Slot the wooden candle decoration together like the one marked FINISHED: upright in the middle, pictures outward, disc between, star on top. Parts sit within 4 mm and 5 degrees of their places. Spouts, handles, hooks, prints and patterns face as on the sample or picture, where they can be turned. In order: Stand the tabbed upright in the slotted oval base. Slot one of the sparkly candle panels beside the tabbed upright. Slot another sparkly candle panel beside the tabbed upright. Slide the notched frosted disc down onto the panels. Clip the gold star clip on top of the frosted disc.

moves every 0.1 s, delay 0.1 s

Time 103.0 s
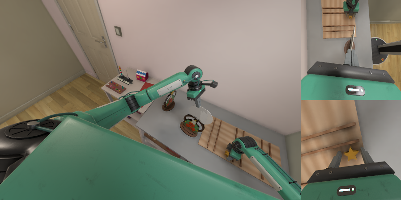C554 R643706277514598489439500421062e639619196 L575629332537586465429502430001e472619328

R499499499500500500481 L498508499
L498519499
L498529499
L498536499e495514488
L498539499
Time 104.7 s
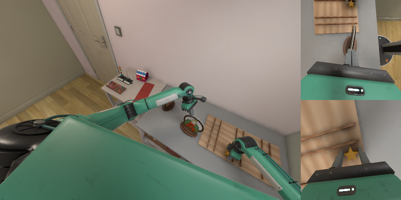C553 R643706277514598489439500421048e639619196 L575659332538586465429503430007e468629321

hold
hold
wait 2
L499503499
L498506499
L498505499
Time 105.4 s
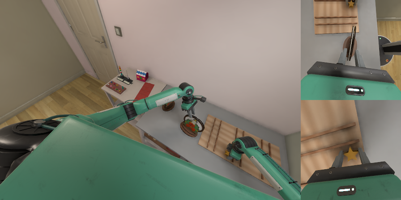C553 R643706277514598489439500421048e639619196 L575659332537586465429503430026e467629321

hold
hold
hold
L499499499500500500483
hold
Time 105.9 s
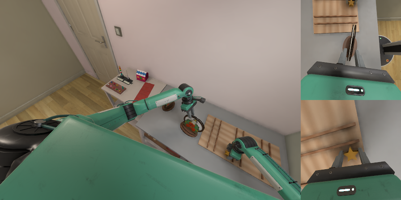C553 R643706277514598489439500421048e639619196 L575661331537586465429503430022e467629320

hold
hold
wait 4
L498498500500500499530
L498497500
hold
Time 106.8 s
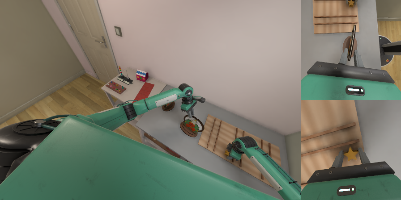C553 R643706277514598489439500421048e639619196 L575661332538586465429503430031e467629320

R498497500 L499497499
R497487500 L497491500e503499500
R494475502500499502500 L495483502500501499500e501498502
R486465507501498506500 L494478502501504496500
R477461512501498509500 L493476501501507494500
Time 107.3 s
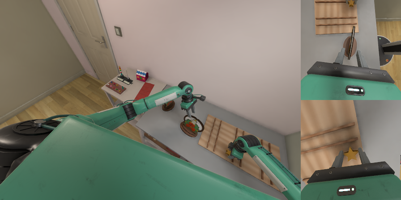C553 R641699278512599489440499420048e640617195 L574656332539585465428504431038e467629321

R470460516500497511500 L492473500501509492500
R465463518500496513500 L493473499501511490500
R463464520501496514500 L494476497501512489500
R463464520501496515500 L494478495501513488500
R462466520501496515500 L494479495501514488500
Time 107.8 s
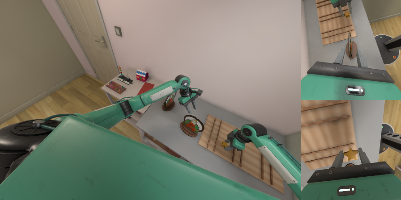C554 R624678288489599491447487417048e642615200 L571642332546579459418520446038e462627324

R461466521501496515500 L495481494501514488500e498501500
R460466521501495515500 L495482494501513488500e499502498
R460466521501495515500 L495483493501513488500
R461467521501496516500 L495484493502513488500
R461467521501496516500e496503529 L496485493502513488500
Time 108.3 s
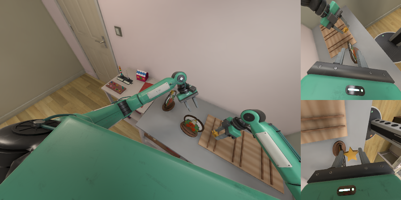C554 R603660300462592490460474412048e639620212 L568633329551569448414540469038e460627324

R460467521501496516500e496501531 L497487492501513489500
R461467521501496515500e496499531 L498489492501511490500
R463470519501496514500e497497529 L498492492501509492500
R467474517501496513500e494500526 L499494491501508493500
R474479513501497510500e491505521 L502498490501506494500
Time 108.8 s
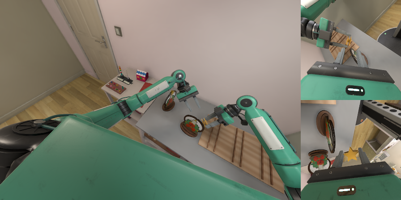C554 R582643311439578488475466409048e637620228 L568627325551561439419557489038e460628323

R481484509501498507500 L503501490500504496500
R490491505501500504500 L501501494500503498500
hold
R498499499500500500500 L499499499
hold
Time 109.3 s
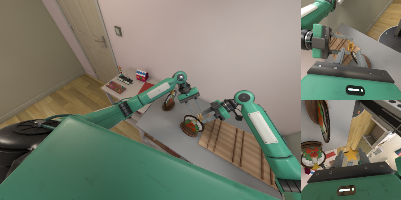C554 R576637315432572487480465408048e634622234 L569627322550559437421561494038e461629322

hold
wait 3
R499500499
hold
hold
hold
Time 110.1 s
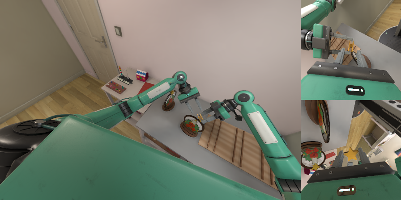C554 R576637315432572487480465408048e634622234 L569627322550559437421561494038e461629322

L503504493
L507509487
L510512484501499500500
L510512484
L508510487
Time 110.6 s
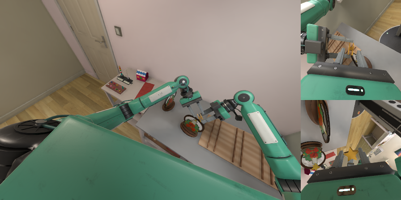C554 R576637315432572487480465408048e634622234 L573632317551559438421561493038e463630320

L505507491
L502503495
hold
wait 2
L498499499500500500462
hold
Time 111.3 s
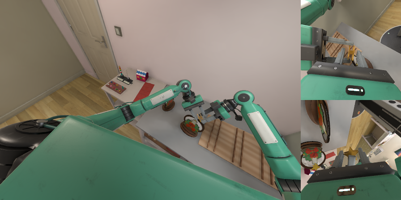C554 R576637315432572487480465408048e634622234 L575634314551559438421561493038e464632318

hold
hold
hold
hold
R499499499500500500515
hold
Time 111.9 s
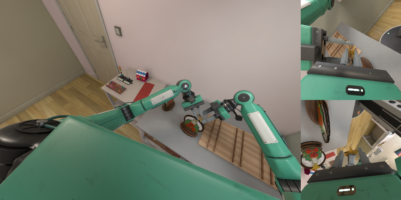C554 R576637315432572487480465408050e634622234 L575634314551559438421561493016e464632318

hold
hold
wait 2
R502496500 L497502501499498501500
R508492500 L495506502496495505500
R515488499 L496508504493491509500
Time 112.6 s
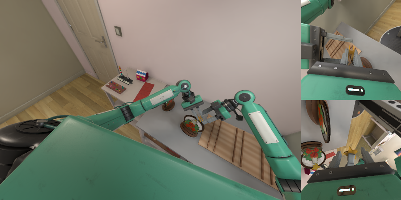C554 R577637315432572487480465408063e634622234 L575635314551559438420559491016e464632318

R520485498e515482498 L501508507491486512500e503502496
R524483497e519476496 L506508509489483514500
R528482495 L508508509488483515500
R528483494e515481494 L508508509488483515500
R526484494e517476493 L508508510488482515500
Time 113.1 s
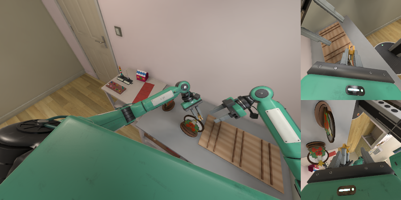C554 R590629314432572487480465408063e642613232 L577641319553560440415533458016e465633316

R524485494e514480493 L508509510488482515500
R522487494 L507511508489484513500
R518490495 L506514506492488510500
R514492495e505491497 L503517504495492507500
R509494496e505490498 L501515502498496504500
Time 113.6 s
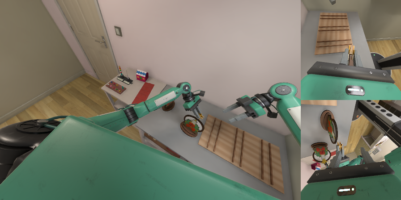C554 R603622311432572487480465408063e648604228 L582647323555561443427502432016e469633315

Re503494500
L498500499
hold
hold
hold
L499499499
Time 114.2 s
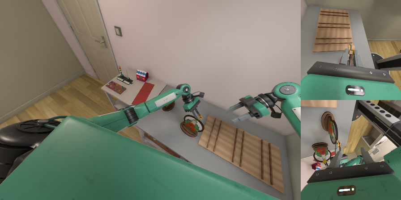C554 R605621310432572487480465408063e650601227 L582651324554562444428500430016e469633314

L499501499499500499500
L499503500499499499500
L499505500
L498505500
L498505499
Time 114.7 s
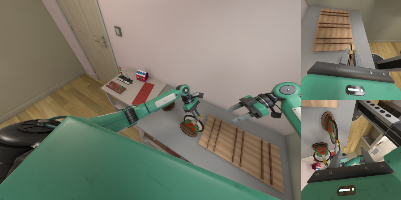C554 R605621310432572487480465408063e650601227 L582653324555561443429500430016e469634314

L499504499
L499504499
L499504499
L498505500
L498505500
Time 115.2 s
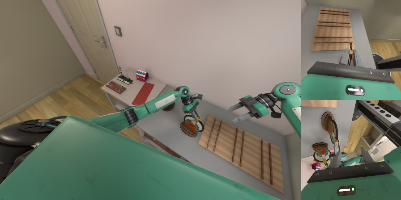C554 R605621310432572487480465408063e650601227 L582655324555561443429500430016e469634313

L498505500
hold
L499502499
hold
hold
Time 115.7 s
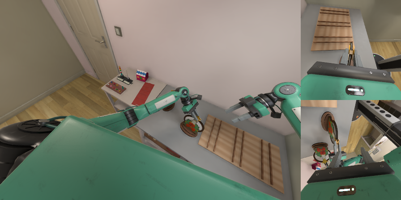C554 R605621310432572487480465408063e650601227 L582657324556561443429500430016e469635313

L498501499505500505500
L498501498510501510500
L499501498512501511500e510490508
L500502499511500510500
L500502498507500506500
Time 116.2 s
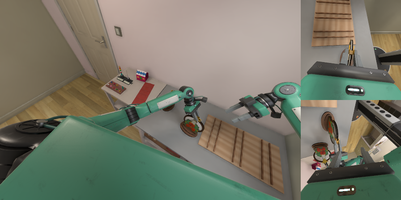C554 R605621310432572487480465408063e650601227 L582658324546575452428500430016e471632316

L500502497
L500503497499500499500
L500504497497500498500
L500504498494500495500
L500504498491500492500
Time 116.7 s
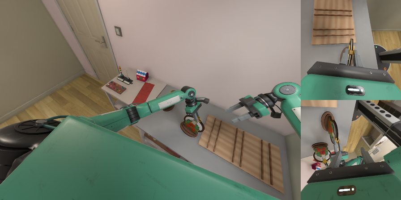C554 R605621310432572487480465408063e650601227 L583658323545576453428500430016e472631316

L499504497490500490500
L499504497491500491500
L499502498494500494500
L499500499
hold
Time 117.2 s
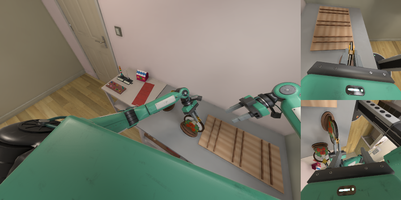C554 R605621310432572487480465408063e650601227 L583658324555561443428500430016e470635313

hold
hold
L499499498500500500524
hold
L499499499
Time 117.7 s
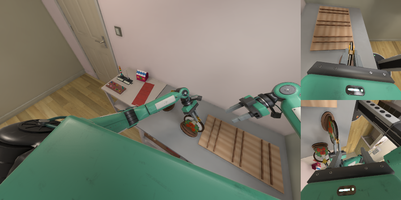C554 R605621310432572487480465408063e650601227 L582658323555561443428500430026e469635313

L498496500
L494487504
L490478509
L485468514e495493512
L483461516e495491514
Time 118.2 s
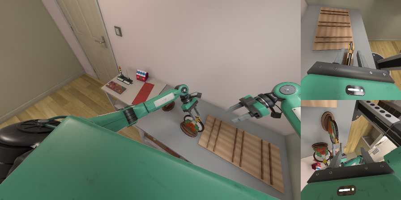C554 R605621310432572487480465408063e650601227 L580652326555561443428500430040e468634315

L484461515e495489515
L485464515e496488515
L487472511
L490478508
L494489504
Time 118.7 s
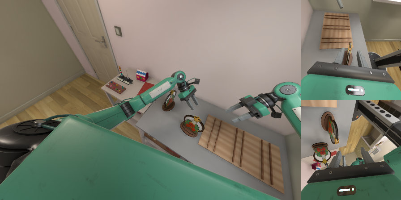C554 R605621310432572487480465408063e650601226 L572633334555562444428500430040e464629322

hold
L499499499
hold
hold
hold
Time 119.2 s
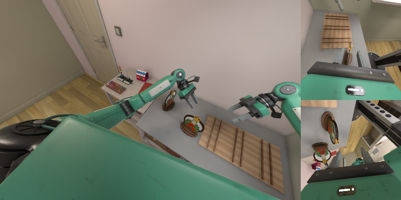C554 R605621310432572487480465408063e650601226 L571632335555561443428500430040e464628323

hold
hold
hold
hold
hold
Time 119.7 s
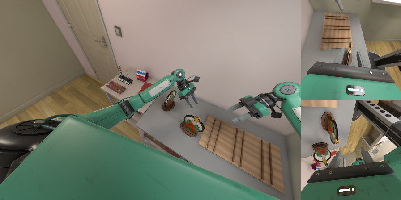C554 R605621310432572487480465408063e650601226 L571632335555561443428500430040e464628323

done
